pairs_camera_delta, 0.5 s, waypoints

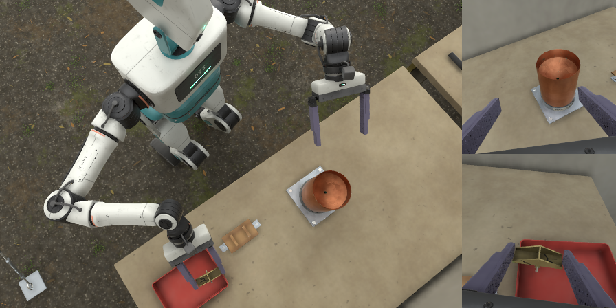R -67 363 932, 35 80 48, -88 46 -11, 80. L 311 -53 892, 20 89 42, -97 25 -6, 128. Base. Camera 1927, 0 -24 -97

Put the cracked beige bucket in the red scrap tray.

R: position x=-40 y=+15 z=+2 rotation rx=+0.0 ry=+0.0 rz=+0.1 grip=-3 | L: position x=+0 y=+0 z=+0 | base forward=+0 left=+0 turn_left=+0.0
